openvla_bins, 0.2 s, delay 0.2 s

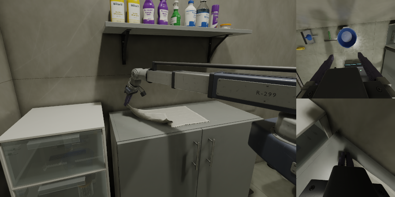R -142 34 1023, -36 72 59, 62 -29 73, 4. L -182 379 -84, 1 96 27, -31 -25 92, 80. Camera 1182, 0 -96 -27

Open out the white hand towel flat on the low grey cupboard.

121 136 129 110 129 107 0 128 128 128 128 128 128 255
